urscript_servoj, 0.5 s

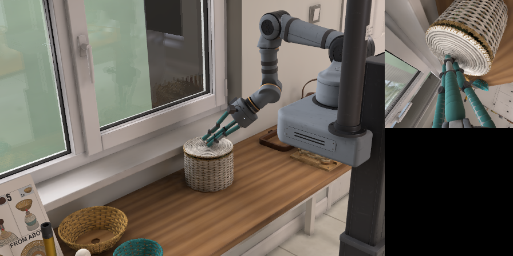R joints 68 -67 75 110 -27 -62 103, 582 9 173, 54 54 -65, -46 -46 -76, 20. Torso joints 930. Base. Camera -595 1161 929, 68 -62 -39, -69 -73 -4
servoj([1.1830, -1.1642, 1.3056, 1.9135, -0.4711, -1.0797, 1.7935])
rq_move(216)
set_torso([0.930])
set_base([0.000, 0.000, 0.0000])

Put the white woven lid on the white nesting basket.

servoj([1.1829, -1.1636, 1.3248, 1.9060, -0.4618, -1.0885, 1.7853])
rq_move(227)
